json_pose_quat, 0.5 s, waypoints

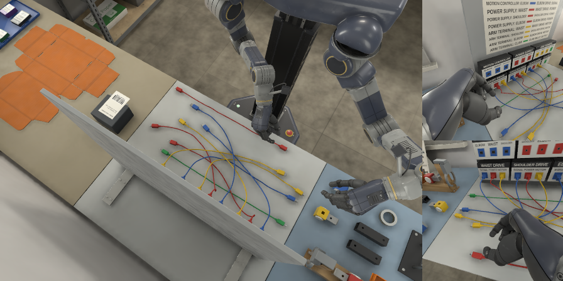R 277 142 95, 0 65 -76, 100 -7 -7, 12, tips 15 28 124, 15 66 125, 6 43 74, -10 40 66, -21 39 60. L 424 356 271, -3 -62 -79, -95 26 -17, 12, tips 14 -28 124, 15 -66 126, 6 -43 74, -10 -40 66, -22 -39 60. Base. Camera 739 180 1056, -31 -23 -92, -54 84 -3
{"right": {"position": [0.277, 0.142, 0.095], "rotation": [0.259, -0.694, -0.630, -0.233], "gripper": 0.012, "thumb": [0.015, 0.028, 0.124], "index": [0.015, 0.066, 0.125], "middle": [0.006, 0.043, 0.074], "ring": [-0.010, 0.040, 0.066], "little": [-0.021, 0.039, 0.060]}, "left": {"position": [0.424, 0.356, 0.271], "rotation": [0.201, 0.552, -0.768, 0.256], "gripper": 0.012, "thumb": [0.014, -0.028, 0.124], "index": [0.015, -0.066, 0.126], "middle": [0.006, -0.043, 0.074], "ring": [-0.010, -0.040, 0.066], "little": [-0.022, -0.039, 0.060]}, "base": [0.000, 0.000, 0.000]}

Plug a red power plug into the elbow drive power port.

{"right": {"position": [0.262, 0.153, 0.062], "rotation": [0.224, -0.673, -0.668, -0.225], "thumb": [0.015, 0.027, 0.124], "index": [0.014, 0.065, 0.125], "ring": [-0.010, 0.040, 0.065]}, "left": {"gripper": 0.011, "thumb": [0.014, -0.027, 0.124], "little": [-0.021, -0.039, 0.059]}}
